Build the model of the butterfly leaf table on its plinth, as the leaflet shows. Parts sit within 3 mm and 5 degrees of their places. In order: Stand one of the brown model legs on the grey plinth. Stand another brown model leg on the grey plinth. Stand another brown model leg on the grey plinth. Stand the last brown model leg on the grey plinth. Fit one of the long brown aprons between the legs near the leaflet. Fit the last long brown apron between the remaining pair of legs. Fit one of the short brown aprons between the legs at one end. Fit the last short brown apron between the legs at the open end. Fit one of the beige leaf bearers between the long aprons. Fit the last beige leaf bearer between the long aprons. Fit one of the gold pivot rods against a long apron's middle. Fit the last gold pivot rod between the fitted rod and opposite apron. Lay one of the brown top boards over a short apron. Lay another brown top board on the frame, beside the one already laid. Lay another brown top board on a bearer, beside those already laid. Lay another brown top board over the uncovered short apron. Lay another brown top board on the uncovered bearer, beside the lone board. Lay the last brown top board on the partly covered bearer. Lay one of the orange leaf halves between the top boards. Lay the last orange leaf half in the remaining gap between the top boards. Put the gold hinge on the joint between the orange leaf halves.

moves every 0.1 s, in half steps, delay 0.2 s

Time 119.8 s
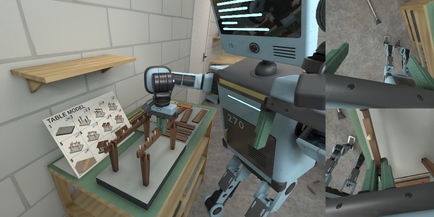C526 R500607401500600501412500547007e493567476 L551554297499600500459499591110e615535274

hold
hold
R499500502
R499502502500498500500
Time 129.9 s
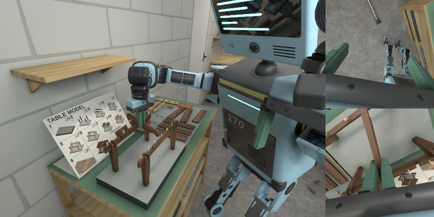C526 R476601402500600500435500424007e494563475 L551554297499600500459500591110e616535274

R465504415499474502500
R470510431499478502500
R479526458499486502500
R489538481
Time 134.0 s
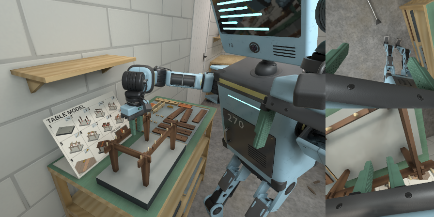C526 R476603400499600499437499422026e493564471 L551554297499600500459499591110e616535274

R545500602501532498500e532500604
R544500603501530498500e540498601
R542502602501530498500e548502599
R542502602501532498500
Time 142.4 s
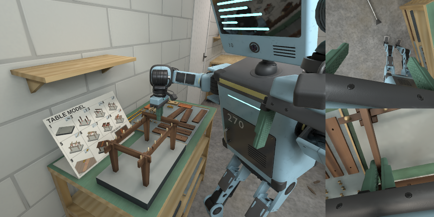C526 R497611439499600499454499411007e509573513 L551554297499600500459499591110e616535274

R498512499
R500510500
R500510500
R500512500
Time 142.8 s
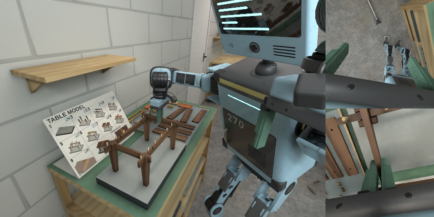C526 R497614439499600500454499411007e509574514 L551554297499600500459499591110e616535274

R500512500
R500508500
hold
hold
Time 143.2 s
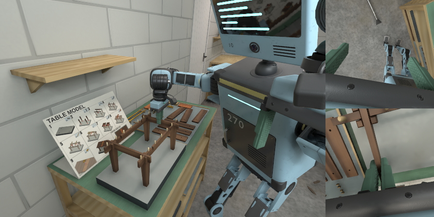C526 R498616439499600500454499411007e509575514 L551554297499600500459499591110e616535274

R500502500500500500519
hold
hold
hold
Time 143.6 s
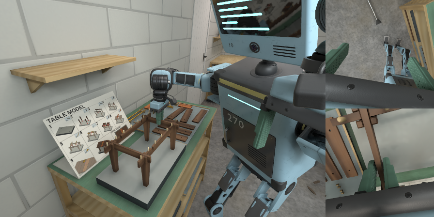C526 R498616439499600500454499411021e509575514 L551554297499600500459499591110e616535274

R500494500
R500474500
R500454504500502500500e499476502
R500450522500506500500
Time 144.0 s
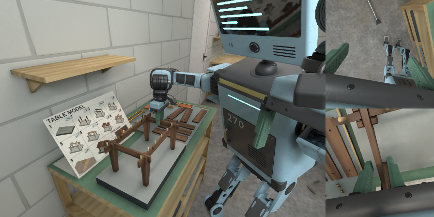C526 R498614439499600499454499411026e509574514 L551554297499600500459499591110e616535274

R500462545500514500500
R498492569500524500500
R498520587500532500500
R498532596500534500500
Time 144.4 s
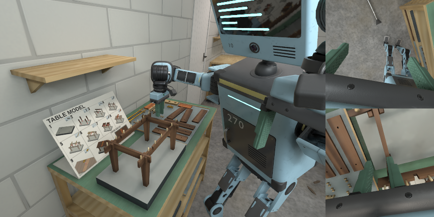C526 R497606446499600499448499415026e512570517 L551554297499600500459499591110e616535274

R497534597500534500500
R497534597500534500500
R497534597500536500500
R499534598500536500500
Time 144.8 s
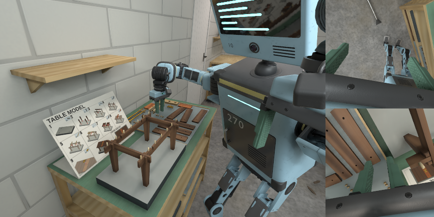C526 R497614469499600499425499433026e534569536 L551554297499600500459499591110e616535274

R498534600500534500500
R496534599500534500500
R497536597501534498500e568490521
R497534597501534498500
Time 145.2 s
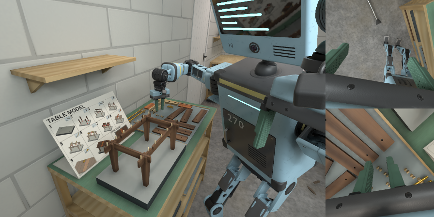C526 R496622491499600499411499455026e553565544 L551554297499600500459499591110e616535274

R496534599502536501500
R498538600502536501500
R497534597502534501500
R497534597500534500500e532496503
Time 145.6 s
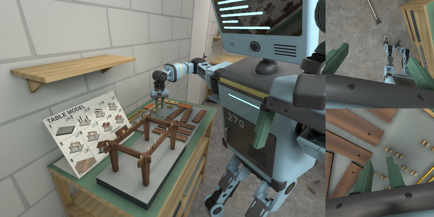C526 R496629512499600500402499481026e564563546 L551554297500600500459499591110e616534274

R497534597500534500500e526500502
R496534599500534500500e515504501
R496532599502536501500e508502502
R499534598502536501500e502504501
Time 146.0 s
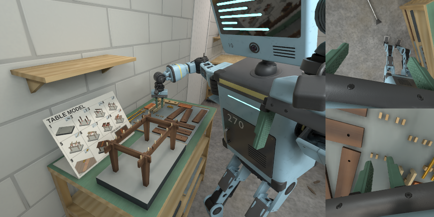C526 R495637534499600499400500506026e569563547 L551554297499600500459499591110e616535274

R497534597502534501500e491506500
R497536597500534500500e480510499
R495532592500532500500e479510498
R497524572502526501500e479508498
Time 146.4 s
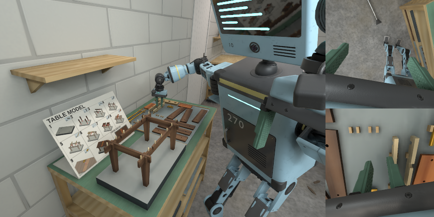C526 R495644553500600500404500529026e568564547 L551554297499600500459499591110e616535274

R500516549502518501500e487506498
R499508524e494506499
R499502506502502501500
hold
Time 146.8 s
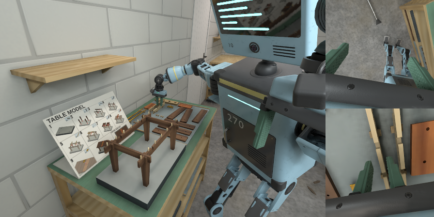C526 R494649567499600500411500546026e564566546 L551554297499600500459499591110e616535274

hold
R500514500
R500528500
R500534500
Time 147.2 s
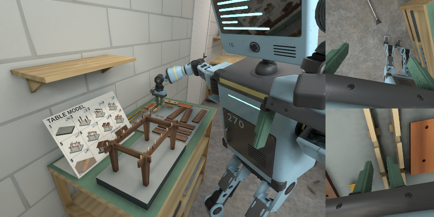C526 R494650567499600500411499546026e563566546 L551554297499600500459499591110e616534274

R500530500
R500518500
hold
hold
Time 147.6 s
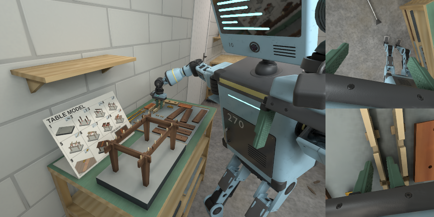C526 R494656567499600500411499546026e561567546 L551554297499600500459499591110e616534274

R500500500500500500474
hold
hold
hold
hold
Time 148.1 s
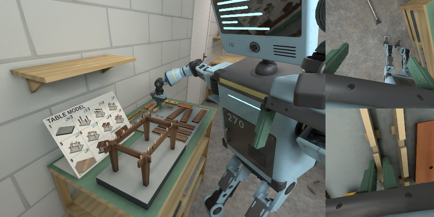C526 R494656567499600500411499546008e561567546 L551554297499600500459499591110e616534274

hold
R500480500
R500458496
R500442478500506500500
R498438452500512500500e528488503
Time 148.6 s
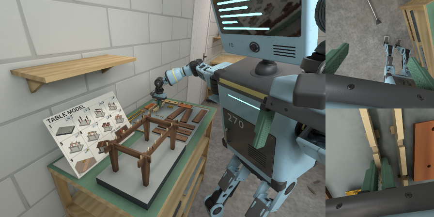C526 R494651567499600500411499546007e563566546 L551554297499600500459499591110e616534274

R497442427501520498500e526490502
R496452408498524499500
R495456401498526499500
R496456399498526499500
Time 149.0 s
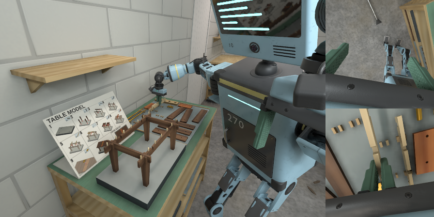C526 R493639552499600501418499557007e568563547 L551554297499600500459499591110e616534274

R496456399498526499500e496498500
R496456399498526499500e489502499
R494456398500524500500e479504498
R494458398500524500500e471506496
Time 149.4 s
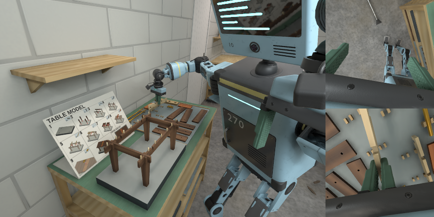C526 R493630533499600500429499570007e568562547 L551554297499600500459500591110e616534274

R494456398498526499500e460508495
R496458399498526499500e452514493
R496454399498526499500
R496458399498526499500
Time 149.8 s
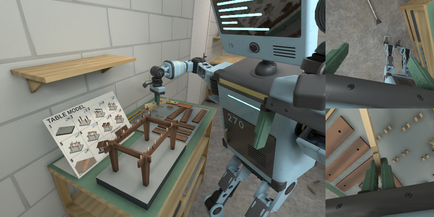C526 R491619508499600500445499584007e559564546 L551554297499600500459499591110e616534274

R494458398500526500500
R494458398500526500500
R492462397498528499500
R490466396498530499500
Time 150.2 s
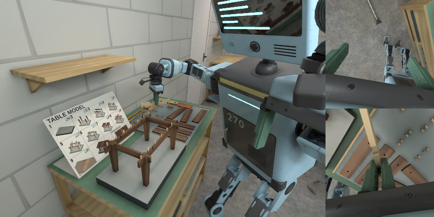C526 R491611488499600500461499592007e548566543 L551554297500600500459500591110e616534274

R489472395500530500500
R485476393500528500500
R483480392500526500500
R483484392500526500500
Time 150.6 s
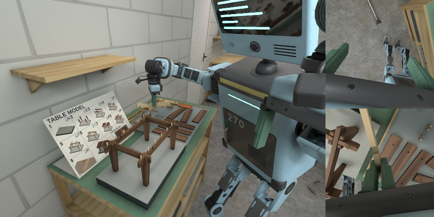C526 R488604466499600500481500598007e528570532 L551554297499600500459500591110e616534274

R481488392500526500500e422500411
R480492391498526499500e435480413
R477496392497528501500e447464414
R476496393499528502500e453470411
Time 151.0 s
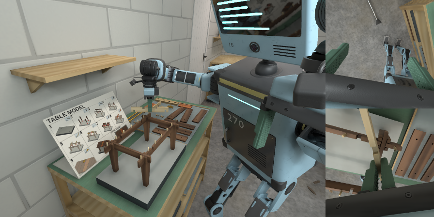C526 R485601442500600500501500600007e509571514 L551554297500600500459500591110e616534274

R476502393500528500500e457484404
R476504393500528500500e465480406
R474500392499528502500e473472403
R477500396499528502500
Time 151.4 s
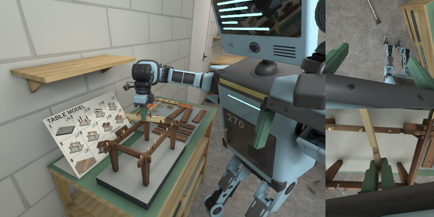C526 R479601416501600500525500597007e496564488 L551554297499600500459500591110e616535274

R480502407499526502500
R483510424499522502500
R487526451497512501500
R494538477
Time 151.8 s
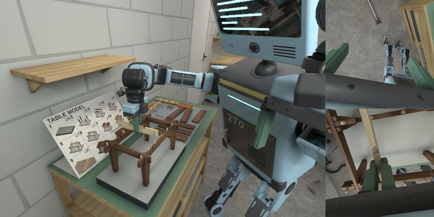C526 R474602395500600500543500590007e493562468 L551554297499600500459499591110e616535274

R498528495
hold
hold
hold
